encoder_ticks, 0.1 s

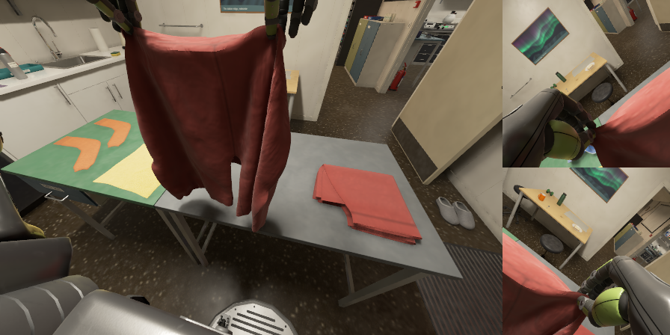R joints 138 6 -76 83 -95 98 -108, 406 73 1309, 27 3 -96, 96 11 27, 0, tips 18 47 121, 21 60 127, 5 53 124, -13 50 122, -27 52 109. L joints 120 60 -51 98 84 -108 31, 408 326 1308, 28 -2 -96, -96 8 -28, 0, tips 18 -47 121, 23 -59 126, 3 -52 123, -12 -50 122, -28 -52 109. Torso joints 359. Base. Head 15 44. Camera 102 24 1332, 70 19 -69, 26 -97 0
3622,2117,1185,2987,967,3163,816,0,18,47,121,21,60,127,5,53,124,-13,50,122,-27,52,109,3411,2725,1473,3165,3001,820,2401,0,18,-47,121,23,-59,126,3,-52,123,-12,-50,122,-28,-52,109,359,0,0,2048,2219,2545

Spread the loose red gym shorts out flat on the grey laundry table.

3679,2118,1154,2980,1076,3164,826,0,21,79,101,19,33,114,5,44,120,-13,50,122,-27,52,109,3501,2740,1393,3161,3079,782,2423,0,21,-78,102,19,-33,114,5,-45,119,-12,-50,122,-28,-52,109,359,0,0,2048,2219,2545
